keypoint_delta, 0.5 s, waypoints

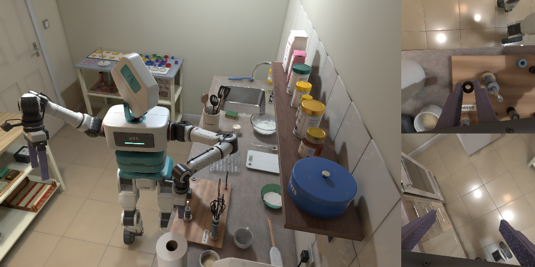R -598 784 746, -1 94 -34, -68 25 69, 128. L -47 1045 752, 0 100 -1, 7 1 100, 22. Base. Camera 1193, 2 61 79, 100 -4 0

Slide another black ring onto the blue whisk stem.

R500500500 L527466552499499497500500506 B500500500
